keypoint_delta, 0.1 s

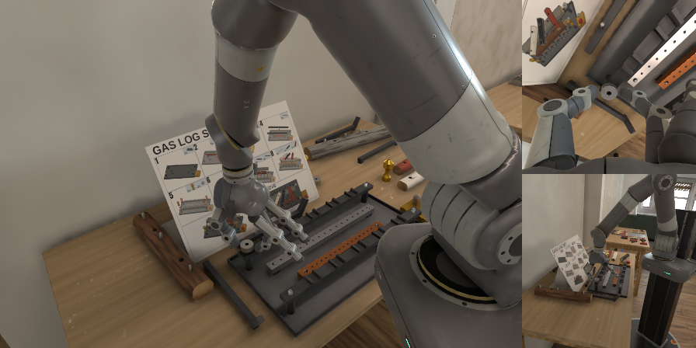R -63 554 592, 1 100 0, 95 -1 -30, 37, tips 0 -31 176, 30 124 157, 0 29 178, -30 125 157. Base. Camera 644, -3 54 84, 100 6 0

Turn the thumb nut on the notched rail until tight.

R501500500498500481503500521t500500500i500500500m500499500r500500500 B500500500
